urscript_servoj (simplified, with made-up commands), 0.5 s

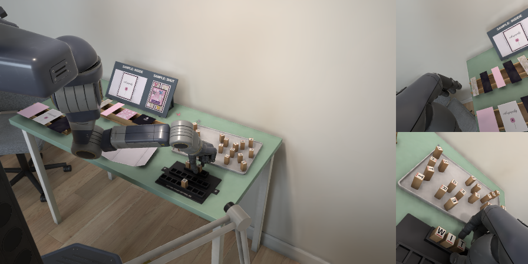R joints -32 30 106 109 4 -83 -64, 352 -420 34, 0 0 -100, 96 -29 0, 14, tips 15 27 124, 15 67 125, 7 44 67, -10 40 61, -22 39 55. L joints 70 72 -52 111 65 -98 24, 455 330 321, 0 0 -100, -100 0 0, 96, tips 15 12 123, 21 -106 124, 4 -106 125, -13 -107 122, -28 -104 102. Torso joints 500. Base. Camera -504 -684 801, 78 25 -57, 30 -95 0
right: servoj([-0.5596, 0.5250, 1.8485, 1.9076, 0.0735, -1.4399, -1.1170])
right: rq_move(219)
right: set_thumb([0.015, 0.027, 0.124])
right: set_index([0.015, 0.067, 0.125])
right: set_middle([0.007, 0.044, 0.067])
right: set_ring([-0.010, 0.040, 0.061])
right: set_little([-0.022, 0.039, 0.055])
left: servoj([1.2284, 1.2601, -0.9060, 1.9361, 1.1408, -1.7127, 0.4183])
left: rq_move(0)
left: set_thumb([0.015, 0.012, 0.123])
left: set_index([0.021, -0.106, 0.124])
left: set_middle([0.004, -0.106, 0.125])
left: set_ring([-0.013, -0.107, 0.122])
left: set_little([-0.028, -0.104, 0.102])
set_torso([0.500])
set_base([0.000, 0.000, 0.0000])

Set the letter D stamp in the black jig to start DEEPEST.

right: servoj([-0.5045, 0.5340, 1.7503, 1.9623, 0.0377, -1.5195, -1.0752])
right: rq_move(217)
right: set_middle([0.006, 0.044, 0.073])
right: set_ring([-0.010, 0.040, 0.065])
right: set_little([-0.021, 0.039, 0.058])
set_base([0.000, 0.000, 0.0001])
